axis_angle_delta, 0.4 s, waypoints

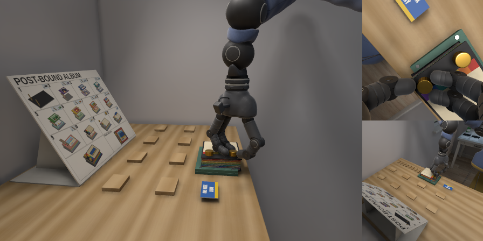R 521 -250 48, -1 0 -100, 94 -35 -1, 19, tips 0 -22 159, 15 20 160, -15 20 160. Base. Camera 347 365 295, 46 -85 -23, -88 -48 -1

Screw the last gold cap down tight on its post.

position: -0.1 -0.1 0.0; rotation: 0.03 0.02 -1.00 0.3; gripper: 1.0; thumb: 0.0 0.5 0.0; index: 0.0 -0.5 0.0; middle: 0.0 -0.4 0.0
base: 0.0 0.0 0.0
